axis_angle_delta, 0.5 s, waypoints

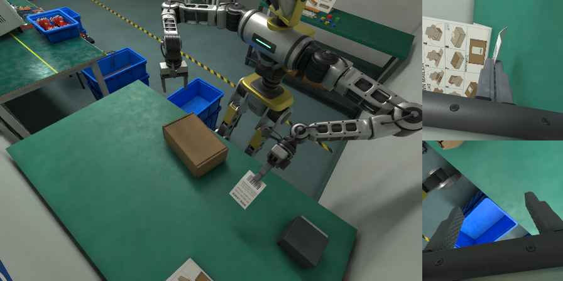R 397 -205 183, 1 0 -100, 93 -36 1, 85. L 425 341 180, 87 4 -50, -50 -3 -87, 0. Base. Camera 791 448 787, -44 -42 -79, -77 63 9

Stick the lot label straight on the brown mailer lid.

right position: 0.0 0.0 0.0
left position: 3.1 -16.1 1.1; rotation: -0.05 0.03 -1.00 1.2; gripper: 0.0
base: 0.0 0.0 0.0
